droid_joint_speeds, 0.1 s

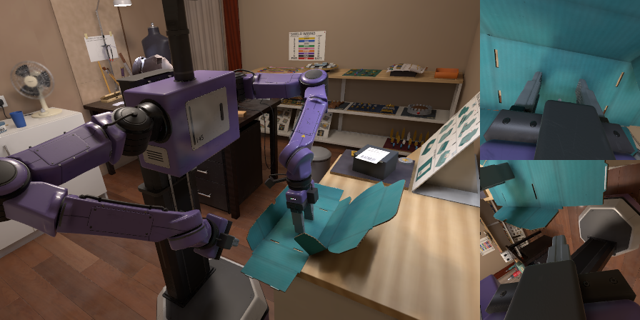R joints 57 94 91 135 -52 -47 29, 313 -197 40, 3 70 -71, -2 -71 -71, 0. L joints 94 16 67 101 -76 -80 109, 445 -9 17, 14 0 -99, -3 -100 0, 60. Torso joints 720. Base. Camera 677 -673 573, -50 75 -44, 85 53 -7

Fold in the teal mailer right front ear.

[0.00, -0.41, -0.09, 0.06, -0.67, 0.26, 0.60, 1.00, 0.01, 0.00, 0.00, 0.03, -0.01, 0.00, 0.03, 0.35, 0.000, 0.000, 0.000, 0.00]
